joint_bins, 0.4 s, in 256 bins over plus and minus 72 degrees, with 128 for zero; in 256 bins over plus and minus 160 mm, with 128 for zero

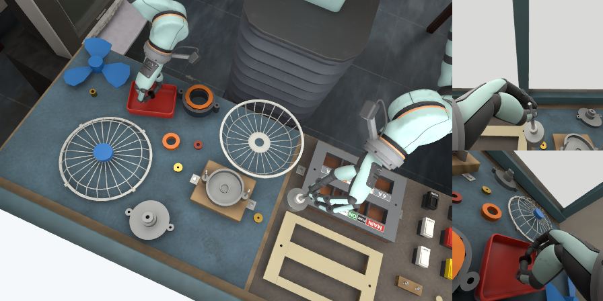R joints 68 67 -116 123 29 -77 150, 364 -288 38, 0 0 -100, 96 -29 0, 5, tips 15 26 90, 16 50 92, 5 38 54. L joints 24 31 -17 120 49 -84 101, 509 133 237, 25 -65 -72, -93 -36 -1, 0, tips 13 -33 104, 20 -44 105, 6 -47 105. Torso joints 297. Base. Camera 714 -15 756, -38 -5 -93, -38 92 11

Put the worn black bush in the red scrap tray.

120 124 131 120 123 131 128 0 128 127 129 128 129 129 128 128 128 128 128 128 128 128 128 128 0 128 128 128 128 128 128 128 128 128 127 128 128 128
